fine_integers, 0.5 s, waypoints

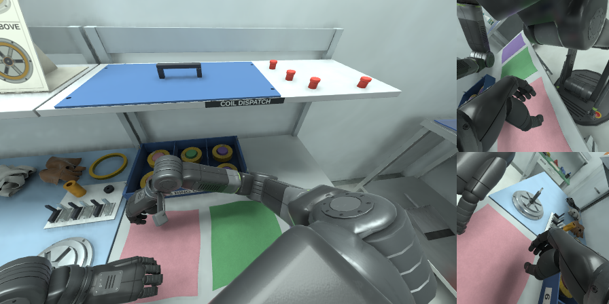R 376 39 83, 0 0 -100, 39 92 0, 25, tips 15 26 124, 21 67 125, 4 67 125, -12 67 122, -28 70 109. L 209 109 83, 0 0 -100, 39 92 0, 46, tips 15 -17 124, 21 -77 126, 4 -77 125, -12 -78 122, -28 -80 109. Base. Head -35 44. Camera 77 -47 591, 56 -42 -71, -58 -82 2
37582,3855,8317,6175,30764,2,2529,1516,2642,12405,2103,6689,12500,399,6655,12537,-1231,6707,12184,-2762,6970,10910,20932,10933,8298,-6273,-30765,20,4557,1514,-1667,12425,2097,-7705,12556,409,-7742,12493,-1241,-7807,12165,-2754,-8004,10933,0,0,0,-6179,7598

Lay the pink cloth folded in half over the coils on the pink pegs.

37580,3848,8312,6174,30764,6,2562,1509,2631,12406,2105,6694,12498,397,6648,12540,-1229,6801,12170,-2783,7040,10913,20942,10917,8297,-6272,-30767,15,4556,1510,-1565,12455,2093,-7726,12558,412,-7668,12523,-1242,-7758,12163,-2749,-7988,10934,0,1,-609,-6176,7598
